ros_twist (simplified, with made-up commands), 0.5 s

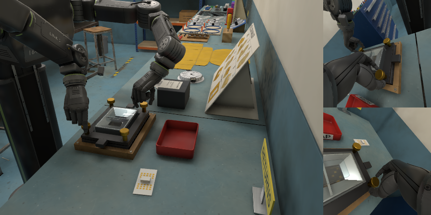R 423 -154 76, 0 1 -100, 69 -73 0, 21, tips 12 17 104, 12 63 105, 5 36 62, -8 34 56, -18 33 50. L 500 42 77, -1 0 -100, 57 82 0, 22, tips 12 -16 104, 12 -63 105, 6 -37 62, -8 -34 55, -18 -33 50. Base. Camera 929 -600 473, -43 77 -47, 87 49 -1

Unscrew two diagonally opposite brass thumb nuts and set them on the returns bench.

right_twist: {linear: {x: 0.000, y: -0.001, z: 0.001}, angular: {x: 0.00, y: 0.00, z: 0.07}}
right_gripper: {position: 0.015}
right_thumb: {thumb_x: 0.002, thumb_y: 0.008, thumb_z: 0.000}
right_index: {index_x: 0.000, index_y: -0.009, index_z: 0.000}
right_middle: {middle_x: 0.000, middle_y: 0.000, middle_z: 0.000}
right_ring: {ring_x: 0.000, ring_y: 0.000, ring_z: 0.000}
right_little: {little_x: 0.000, little_y: 0.000, little_z: 0.000}
left_twist: {linear: {x: 0.001, y: -0.003, z: 0.002}, angular: {x: -0.01, y: -0.01, z: 0.06}}
left_gripper: {position: 0.017}
left_thumb: {thumb_x: 0.000, thumb_y: -0.009, thumb_z: 0.000}
left_index: {index_x: 0.000, index_y: 0.008, index_z: 0.000}
left_middle: {middle_x: 0.000, middle_y: 0.000, middle_z: 0.000}
left_ring: {ring_x: 0.000, ring_y: 0.000, ring_z: 0.000}
left_little: {little_x: 0.000, little_y: 0.000, little_z: 0.000}
cmd_vel: {linear: {x: 0.000, y: 0.000}, angular: {z: 0.000}}
